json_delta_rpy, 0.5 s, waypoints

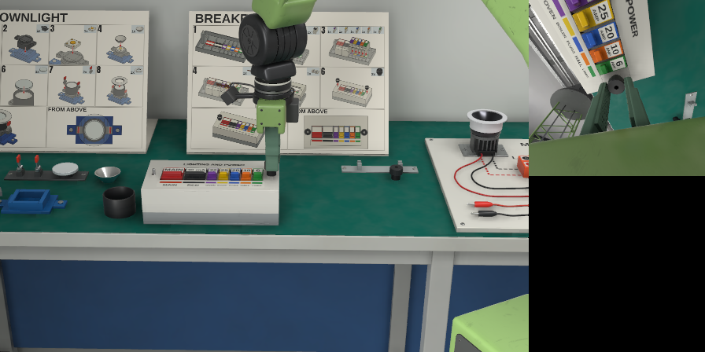R 845 95 79, -1 0 -100, 85 -52 0, 24. Base. Camera -426 755 744, 81 -41 -43, -45 -89 0

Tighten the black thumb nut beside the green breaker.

{"arm": {"position": {"x": 3.5, "y": 2.6, "z": 0.9}, "rotation": {"roll": 0.3, "pitch": -0.3, "yaw": -47.3}, "grip": 0.14}}
